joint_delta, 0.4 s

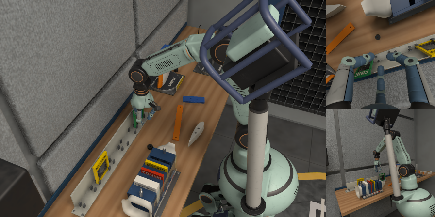R joints -6 7 108 -1 55 -33, 411 45 200, -1 1 -100, 78 63 0, 33, tips 0 -25 147, 21 12 146, -21 13 147. Torso joints 227. Base. Camera -30 873 1148, 28 -67 -69, -92 -39 0

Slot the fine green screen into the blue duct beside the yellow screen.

R584566399510533581499t500500500i500500500m500500500 B500500500
